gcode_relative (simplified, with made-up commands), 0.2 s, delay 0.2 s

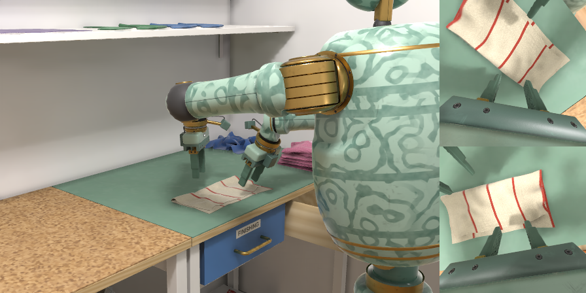R 478 1 853, 45 6 -89, 15 -99 1, 49. L 583 102 872, -4 -4 -100, -59 81 -1, 49. Base. Camera -570 1012 1312, 74 -63 -24, -65 -76 0

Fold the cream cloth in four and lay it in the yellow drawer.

T1 G91 G1 X-0.2 Y13.3 Z-8.8
T2 G91 G1 X0.0 Y-13.7 Z-13.5 A0.2 B-0.9 C-8.1 S49.2
